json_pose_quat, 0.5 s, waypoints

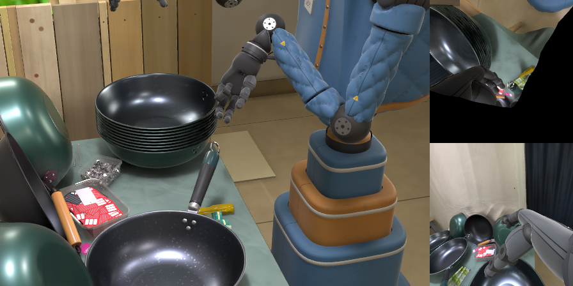R 551 -129 418, 6 76 -64, 99 4 15, 96, tips 17 -13 122, 29 106 123, 6 107 125, -18 107 121. L 389 143 234, 49 80 -34, -38 55 74, 48, tips 17 -14 124, 26 -79 125, 6 -79 125, -13 -40 66. Camera 828 1543 1008, -24 -83 -51, -96 27 1
{"right": {"position": [0.551, -0.129, 0.418], "rotation": [0.257, -0.604, -0.675, -0.337], "gripper": 0.096, "thumb": [0.017, -0.013, 0.122], "index": [0.029, 0.106, 0.123], "middle": [0.006, 0.107, 0.125], "ring": [-0.018, 0.107, 0.121]}, "left": {"position": [0.389, 0.143, 0.234], "rotation": [0.326, -0.046, 0.818, 0.472], "gripper": 0.048, "thumb": [0.017, -0.014, 0.124], "index": [0.026, -0.079, 0.125], "middle": [0.006, -0.079, 0.125], "ring": [-0.013, -0.040, 0.066]}}

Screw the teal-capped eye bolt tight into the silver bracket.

{"done": true}
